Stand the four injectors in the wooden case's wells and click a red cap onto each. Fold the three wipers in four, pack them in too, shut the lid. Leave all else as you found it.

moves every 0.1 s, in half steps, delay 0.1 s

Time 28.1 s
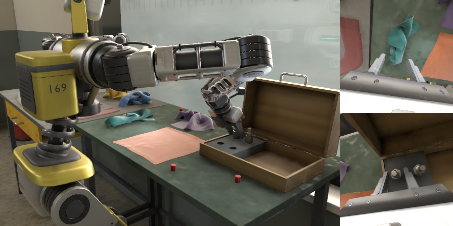C516 R557602521546582535561500421040e545524438 L449580600500600500558500419060e377531603

R487464491 L527502495500524500500
R486456492 L531502493501528501500
R484456496 L535502492501532501500
R483464503499500501500 L538502491500532500500
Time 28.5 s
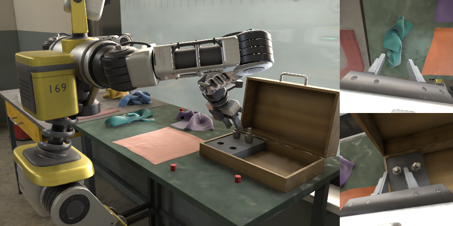C516 R554594519546582535561500421040e544520435 L455581599500600500543500410060e384531605

R482472513497500506505 L537502493500532500500
R480480528496500507500 L535502492500532500500
R480488539493500507500 L535502492500532500500
R479494546493500507500 L537502493500532500500
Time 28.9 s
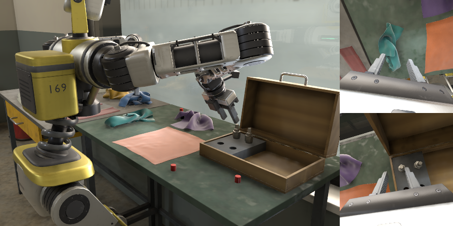C516 R550588523543584533561500421045e544517441 L463581597499600500520500402060e393531607

R479498549493500507500 L537502493500532500500
R479500549493500507500e494486563 L538504491500532500500
R479500549493500510503 L538506491500532500503
R478498550495500509500 L538512491499532499500e538498500
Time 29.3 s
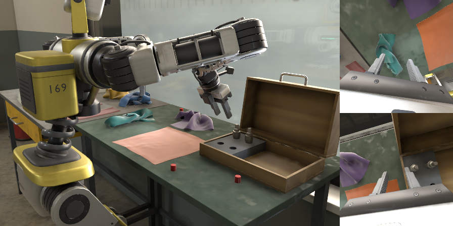C516 R545588534537588528561500421045e543515455 L471582595499600500495500400060e401531607

R478500550495500509503 L541516491499532499492
R481502550493498507500 L542518490500532500500
R483504550493498507500 L543520488500532500500
R483508550495500509500 L543520488500532500500
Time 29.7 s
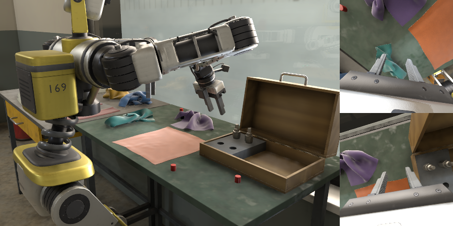C516 R541588546531592524562500421050e541516467 L481586593499600500468499405054e411532607

R485512549496500507503 L543520488501532499495
R488516549495500506500 L543522488501532499500
R491518551495500506500 L542522490500532500497
R491520551496500507500 L544522491500532500500
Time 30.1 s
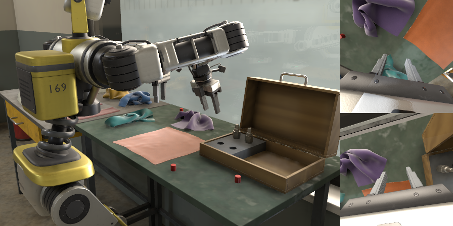C516 R538591556526594520561500421053e537520479 L489590591499600500448500414046e420534605

R493520548496500507500 L544520491500530500500
R494516541496500504500 L536518490500526500500
R493514534497500503505 L529514492500522500500
R494510527 L522510493500518497500
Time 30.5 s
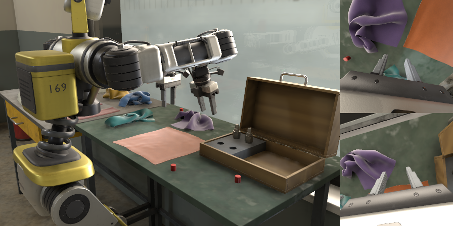C516 R537595566522596517561500421053e532525488 L498594588499600500431499428046e429536602

R496508519500500503500 L517508497500512497503
R499504510499498501497 L510504498500506500500
L503500500500502500494
R501500499500500500500
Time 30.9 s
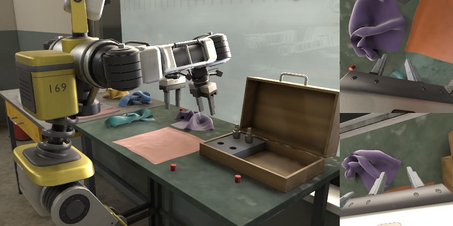C516 R536596569521597516562500421055e530526491 L501596588500600500425500433044e431537602

hold
hold
hold
R501506501 L501508499e500496500
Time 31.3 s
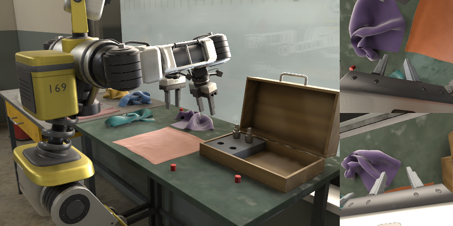C516 R536596569520597516562500421055e531526491 L501596588500600500425500433044e430537602

R503514503 L501516499
R504522504 L504524498500498500500
R505528507 L504530498
R505532507 L507536498500498500500
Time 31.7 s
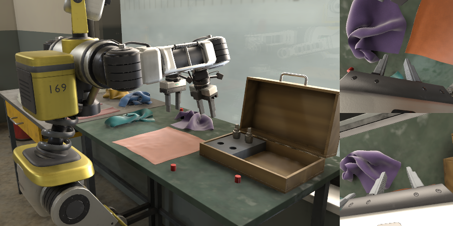C516 R537601570520597516561500421055e530529492 L502600587500600500426500433044e431538601

R505536507 L507540498500498500500
R507538507 L506542497500498500500
R507538507 L506540497500498500503
R507532507 L506534500500498500500
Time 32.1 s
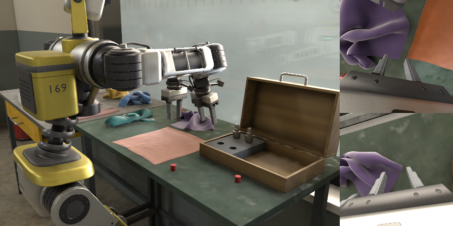C516 R538609572520597516562500421055e528534494 L503609587500600500427500431044e433543600

R504526504 L504530498500498500500
R503518503 L504522498500498500495
R503514503 L501516499
hold
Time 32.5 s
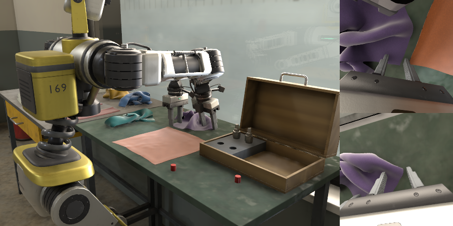C516 R539613572520597516562500421055e527538495 L504614587499600500428499431042e434545599

hold
hold
R500500500
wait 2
R500502500 L500502500
R501504501 L500504500
